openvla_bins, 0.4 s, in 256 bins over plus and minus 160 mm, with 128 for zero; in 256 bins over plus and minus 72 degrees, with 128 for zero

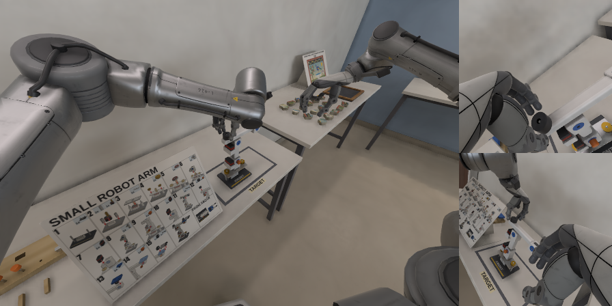R 306 -156 604, -23 82 53, -93 -34 12, 38, tips 14 23 134, 25 78 135, 7 77 136, -11 43 72. L -11 -75 621, -3 75 67, 65 52 -55, 40, tips 14 -22 134, 26 -79 135, 7 -79 136, -11 -44 71. Base. Camera 634, 0 -75 -66

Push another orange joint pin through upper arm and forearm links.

128 128 128 128 128 128 93 128 128 128 128 128 128 128 128 128 128 128 128 79 108 102 128 142 140 74 129 125 128 128 132 128 128 133 128 128 128 128 128 128 128
